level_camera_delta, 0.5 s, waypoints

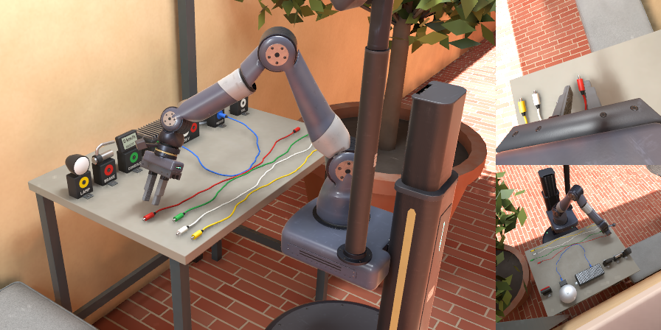R -256 827 1376, -31 87 -39, -80 -1 61, 26. Base. Camera 886, 0 46 89, 100 -1 0

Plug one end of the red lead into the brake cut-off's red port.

R496545496500508500500 B500500500
